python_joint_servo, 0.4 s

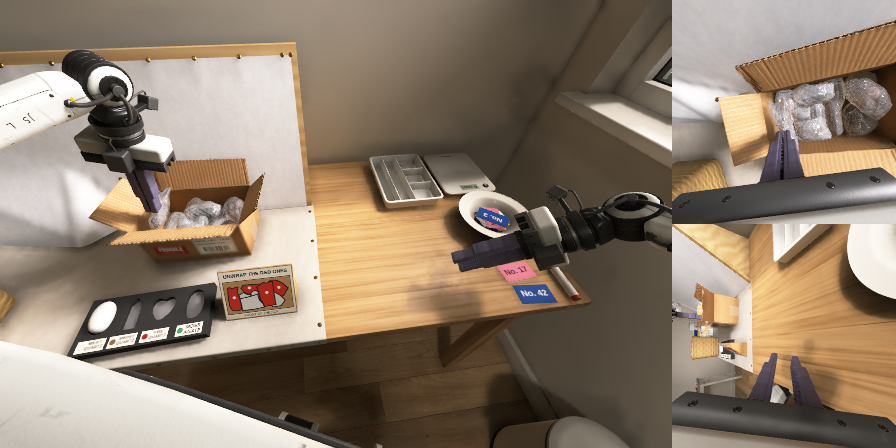R joints 84 49 -107 75 -33 62 -6, 502 -162 82, -9 76 -64, 8 -64 -77, 25. L joints 82 74 -77 92 -103 102 34, 427 515 149, -7 22 -97, 30 -93 -23, 2. Torso joints 304. Base. Head 15 48. Camera 146 20 530, 65 17 -74, 26 -97 0
right.servo_j([1.469, 0.853, -1.868, 1.302, -0.573, 1.084, -0.102])
right.gripper.move(0.025)
left.servo_j([1.426, 1.288, -1.348, 1.613, -1.799, 1.787, 0.601])
left.gripper.move(0.002)
torso.move(0.304)
base.move(0.000, 0.000, 0.000)
head.move(0.261, 0.837)

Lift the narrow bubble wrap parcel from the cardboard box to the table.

left.servo_j([1.494, 1.296, -1.271, 1.551, -1.697, 1.858, 0.533])
left.gripper.move(0.001)
